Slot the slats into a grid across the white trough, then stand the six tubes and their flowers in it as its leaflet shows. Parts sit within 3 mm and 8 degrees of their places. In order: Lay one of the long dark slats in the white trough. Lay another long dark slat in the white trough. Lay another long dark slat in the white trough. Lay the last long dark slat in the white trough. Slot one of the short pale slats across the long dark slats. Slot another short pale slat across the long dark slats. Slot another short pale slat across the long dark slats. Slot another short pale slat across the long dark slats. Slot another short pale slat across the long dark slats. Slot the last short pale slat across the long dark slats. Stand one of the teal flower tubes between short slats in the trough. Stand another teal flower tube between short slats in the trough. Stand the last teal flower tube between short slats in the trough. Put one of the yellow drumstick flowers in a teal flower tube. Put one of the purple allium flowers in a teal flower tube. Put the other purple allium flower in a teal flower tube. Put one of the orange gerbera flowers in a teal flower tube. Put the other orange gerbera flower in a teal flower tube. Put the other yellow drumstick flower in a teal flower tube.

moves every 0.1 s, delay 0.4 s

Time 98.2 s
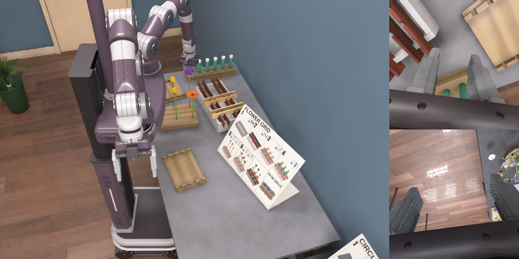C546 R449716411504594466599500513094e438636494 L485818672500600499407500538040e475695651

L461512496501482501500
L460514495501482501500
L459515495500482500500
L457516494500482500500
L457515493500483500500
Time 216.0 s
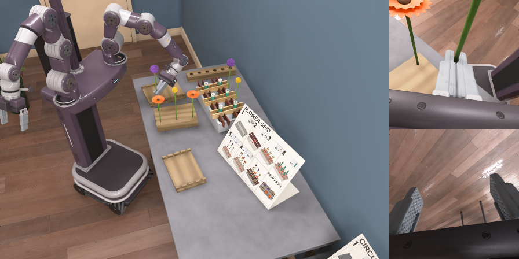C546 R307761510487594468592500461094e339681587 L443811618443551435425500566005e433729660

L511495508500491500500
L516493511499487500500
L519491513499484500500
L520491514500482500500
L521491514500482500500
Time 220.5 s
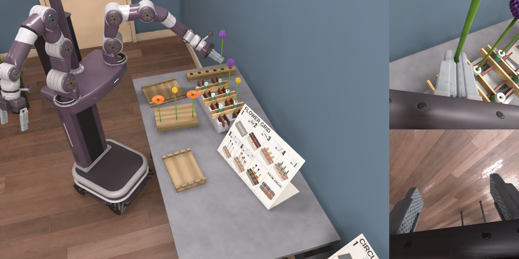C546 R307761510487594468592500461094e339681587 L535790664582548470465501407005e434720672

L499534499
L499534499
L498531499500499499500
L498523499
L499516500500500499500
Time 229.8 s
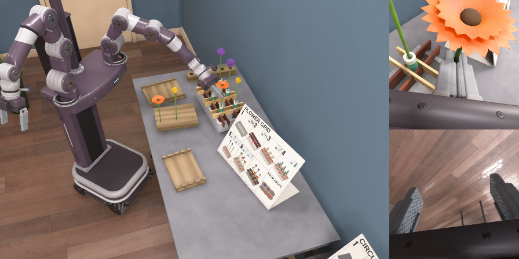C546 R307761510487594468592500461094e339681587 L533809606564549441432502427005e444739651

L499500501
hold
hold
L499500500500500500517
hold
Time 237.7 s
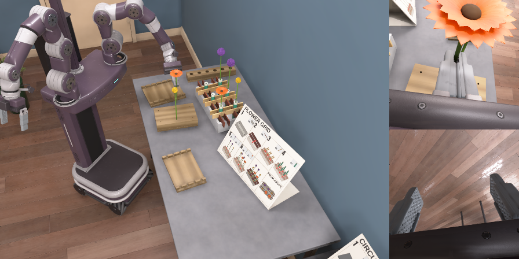C546 R307761510487594468592500461094e339681587 L475794618528548417405501469005e420709665

L533492519500482499500e498499500
L534492520500482499500e501499499
L535492520500483499500e503500499
L536492519501484499500
L531494516501486500500
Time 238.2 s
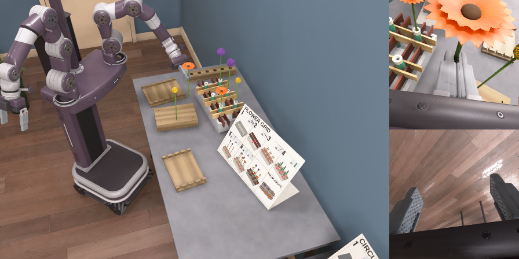C546 R307761510487594468592500461094e339681587 L490790627551548429419501442005e419708666

L523495512500490500500
L512497506500495499500
L504498502
hold
hold
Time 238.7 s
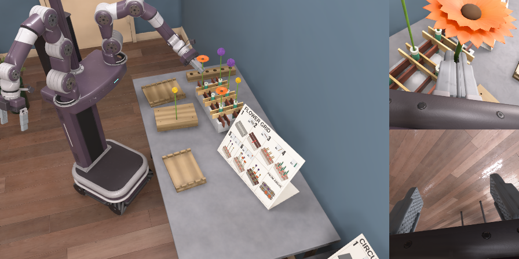C546 R307761510487594468592500461094e339681587 L510786638571547448441501419005e422709666

L510501492
L520503485500499500500
L522504484501499501500
L519504486
L513505490
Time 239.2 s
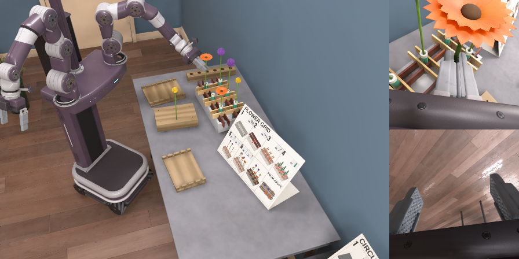C546 R307761510487594468592500461094e339681587 L512785639573547450443501418005e424710665

L506507495
L502509498
L500511499
L499514500
L500519500
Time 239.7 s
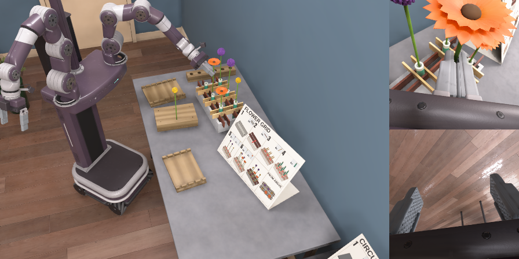C546 R307761510487594468592500461094e339681587 L522788632573548451444501417005e430713662

L499528500
L499534500
L499535500501500499500
L499531500
L499523500
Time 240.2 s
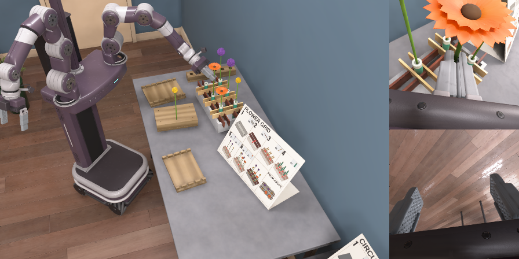C546 R307761510487594468592500461094e339681587 L523797631573548451443501418005e434721661

L498516500
L499508500
hold
L499499501
hold
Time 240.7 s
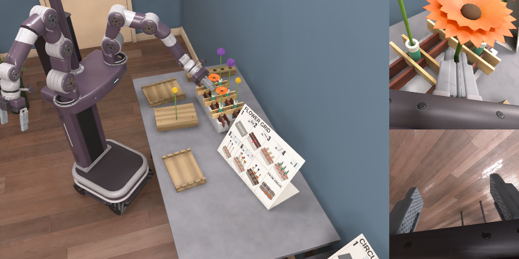C546 R307761510487594468592500461094e339681587 L523814631573548451443502418005e439732661

hold
hold
L499499500500500500518
hold
hold
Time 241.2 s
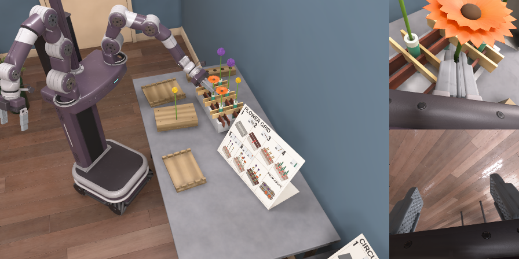C546 R307761510487594468592500461094e339681587 L523815631573548451443502418005e439733661

hold
L494498504
L484497510
L471496513500503500500
L459495512500509500500
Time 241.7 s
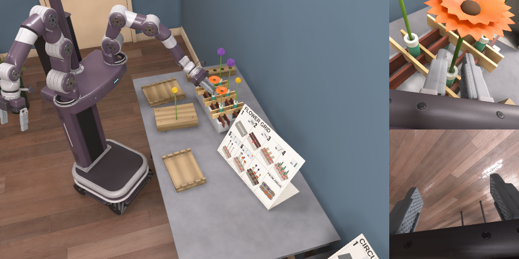C546 R307761510487594468592500461094e339681587 L523815631573548451443502418023e439733661

L454497505499514501514
L457500493499518501500
L463502485500519501500
L467502481500519501500
L470503479499520501500
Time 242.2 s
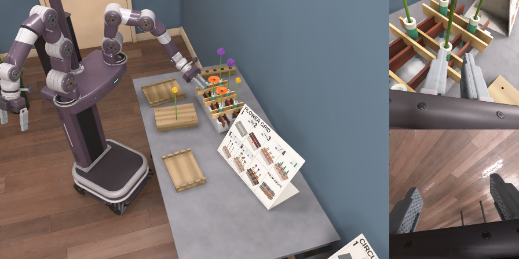C546 R307761510486594468592500461094e339681587 L508814636569548445436503423023e433728665

L472503478499520501500
L472503478500520501500
L472503478500520501500
L473503478500519501500
L473503478500519501500
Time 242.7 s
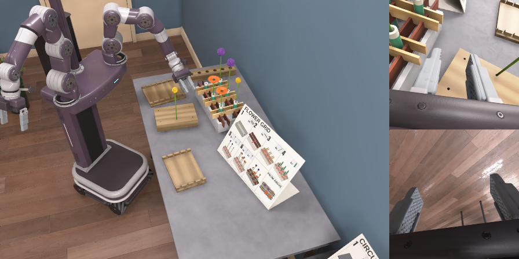C546 R307761510487594468592500461094e339681587 L489815628545549425414502449037e432726668

L476502480500517501500
L481502484500513501500
L487501490499508500500
L494500496499504500500
hold
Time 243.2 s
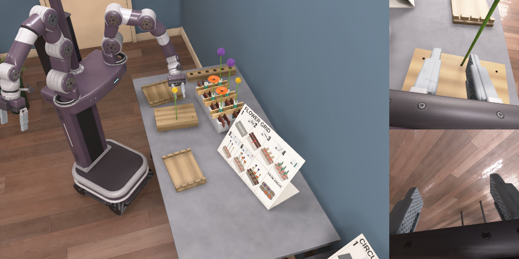C546 R307761510487594468592500461094e339681587 L475817616516550415402501482037e434727665

hold
L500502494500500500486
L501505486
L502506483
L502505484
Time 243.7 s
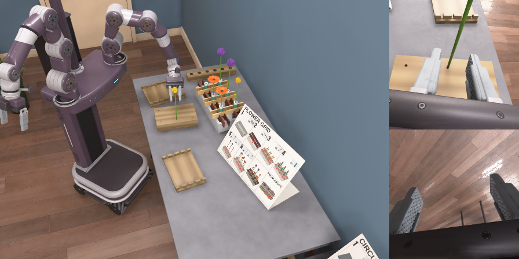C546 R307761510487594468592500461094e339681587 L470818612507550413400500492037e436728663

L501505485500499500500
L501504486
L500502491
L500501496
hold
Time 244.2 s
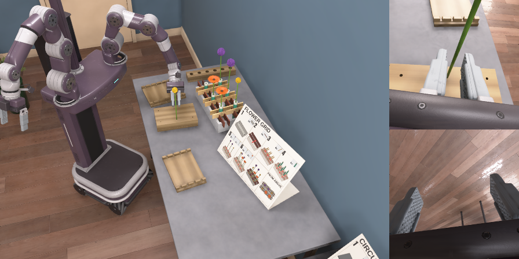C546 R307761510487594468592500461094e339681587 L471821604506550413400500493023e437731658

hold
hold
L499499500500500500484
hold
hold
hold
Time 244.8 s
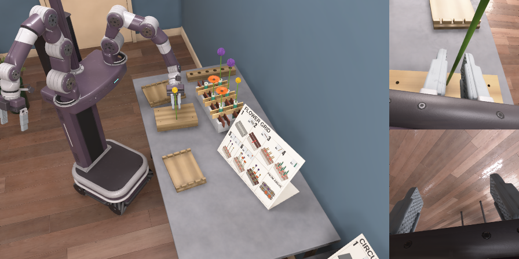C546 R307761510487594468592500461094e339681587 L471822601507550413400500492023e437732656

hold
L500498500500500500497
L500494500
L499488500
L499483501500500500508
L499480500
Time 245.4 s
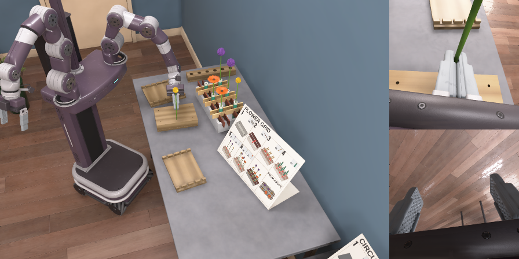C546 R307761510487594468592500461094e339681587 L471822601507550413400500492005e437732655

L499480500
L499481500
L500486500
L500493500
hold
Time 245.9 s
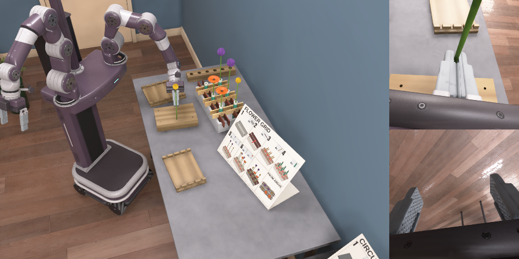C546 R307761510487594468592500461094e339681587 L472815601508550414400501491005e434726656

hold
hold
hold
L505495512500496500500
L512490525500491500500
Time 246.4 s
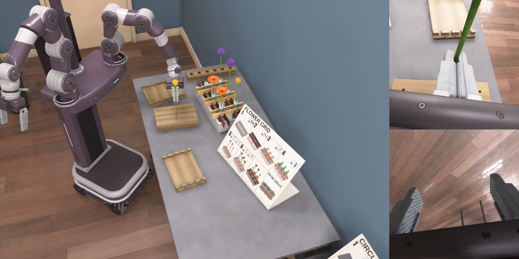C546 R307761510487594468592500461094e339681587 L471810600507550414400500492005e432722656

L518486535500486500500
L523483542501483500500
L524482545501482500500
L524482546501482500500
L524483546500481500500
L524483546501481500500
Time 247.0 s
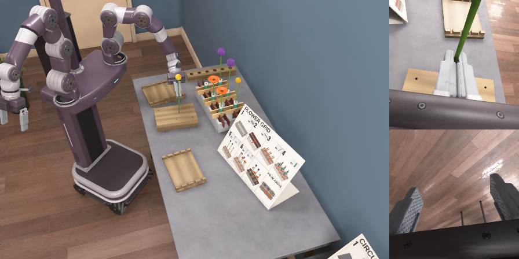C546 R307761510487594468592500461094e339681587 L478805612521550416403500476005e428717663

L524482547501481500500
L525482548501481500500
L524482548501482500500
L523482547501483500500
L518486538500486500500
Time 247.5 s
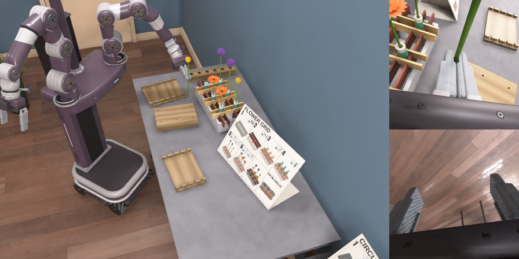C546 R307761510487594468592500461094e339681587 L491795638549550428417501444005e422711672

L513490527500490500500
L508494515
hold
L500499500
hold
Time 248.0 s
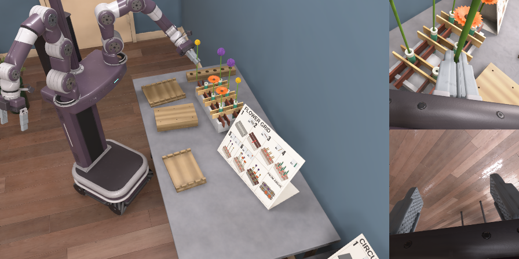C546 R307761510487594468592500461094e339681587 L501787660566551445435501424005e420707676

hold
hold
L510502493501499500500
L520504485
L522505483
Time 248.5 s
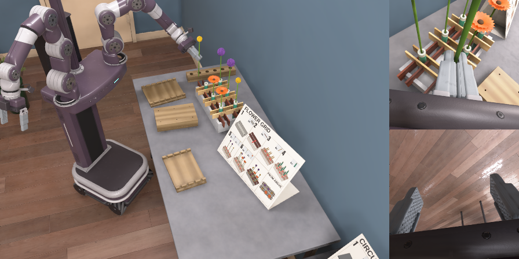C546 R307761510487594468592500461094e339681587 L504786664568551447439501421005e419707677

L520505485500500499500
L513505490
L506506495
L502509498
L500511499
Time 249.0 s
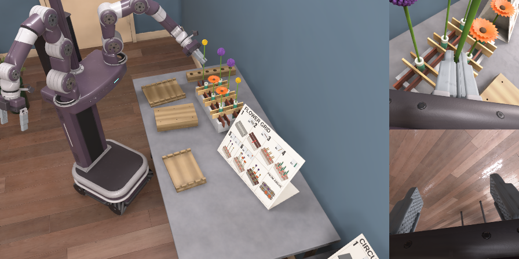C546 R307761510487594468592500461094e339681587 L511788658569551448439502421005e424709675

L499515500
L500519500
L500527499500499499500
L499534499
L498534499
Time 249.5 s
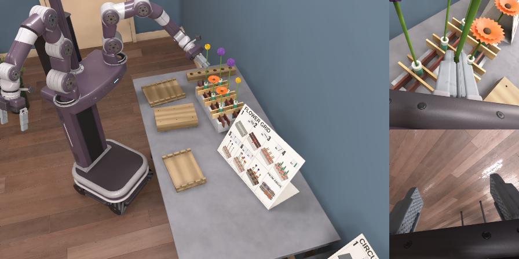C546 R307761510487594468592500461094e339681587 L514793656569551448439502421005e428713674

L498531499500500499500
L499524500
L499517500
L499508500
hold
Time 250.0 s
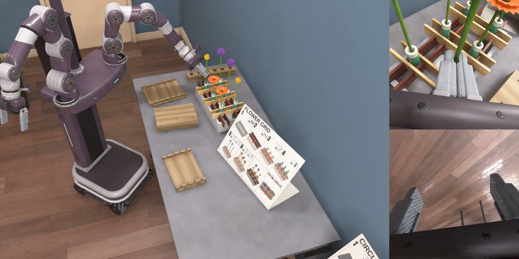C546 R307761510487594468592500461094e339681587 L514811655569550448439502421005e435727676

hold
hold
L500500500500500500517
hold
hold
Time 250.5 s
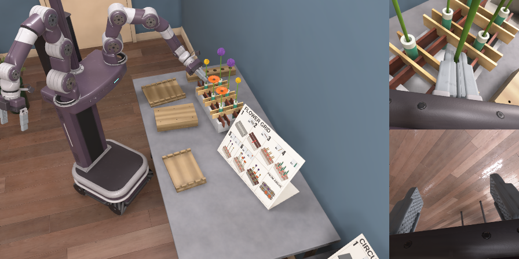C546 R307761510487594468592500461094e339681587 L514816655570549448439503421005e436731676

L499499500
L498499501
L491498506
L483496512
L474492518
L467490523500500500528
